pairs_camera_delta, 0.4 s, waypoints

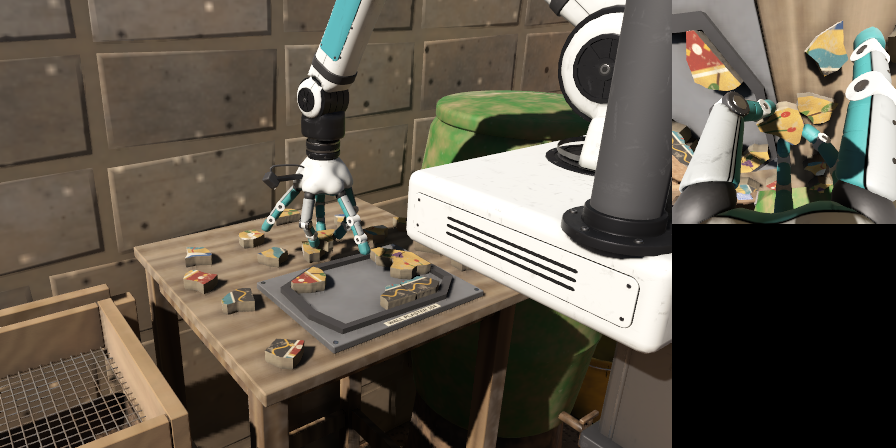R -24 19 1087, -1 93 38, 48 -33 81, 45, tips 0 -30 146, 103 -33 138, 18 25 147, -18 25 146, -102 -33 138. Base. Camera 488, 1 -93 -37

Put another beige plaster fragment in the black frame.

position x=+31 y=+39 z=-98 rotation rx=-0.3 ry=+6.0 rz=+2.7 grip=-15 thumb thumb_x=+0 thumb_y=+3 thumb_z=-1 index index_x=-1 index_y=+0 index_z=+0 middle middle_x=-3 middle_y=-4 middle_z=-2 ring ring_x=+1 ring_y=-1 ring_z=+0 little little_x=-1 little_y=+0 little_z=-1 | base forward=+1 left=+0 turn_left=+0.0
